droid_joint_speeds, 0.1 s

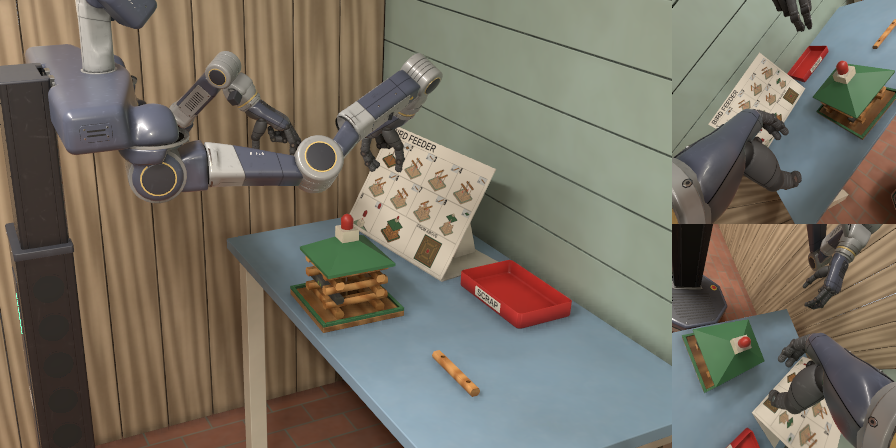R joints 8 90 -40 30 78 -111 -100, 612 -101 341, 21 0 -98, -52 85 -12, 46, tips 15 16 124, 24 77 126, 6 77 125, -10 41 66, -21 39 59. L joints 46 64 -54 119 56 -102 29, 450 161 297, 0 0 -100, -94 34 0, 60, tips 15 -9 125, 24 -84 126, 6 -85 125, -10 -40 66, -21 -39 60. Torso joints 602. Base. Camera -256 -1772 1021, 38 84 -40, 91 -41 1

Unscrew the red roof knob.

[0.08, -0.02, -0.50, -0.08, 0.57, 0.00, 0.12, 0.52, 0.000, 0.000, 0.000, 0.000, 0.000, 0.000, 0.000, 0.000, 0.000, 0.000, 0.000, 0.000, 0.000, 0.000, 0.000, -0.01, 0.02, 0.02, 0.00, 0.02, -0.01, 0.01, 0.37, 0.000, 0.000, 0.000, 0.000, 0.000, 0.000, 0.000, 0.000, 0.000, 0.000, 0.000, 0.000, 0.000, 0.000, 0.000, -0.006, 0.000, 0.000, 0.00]
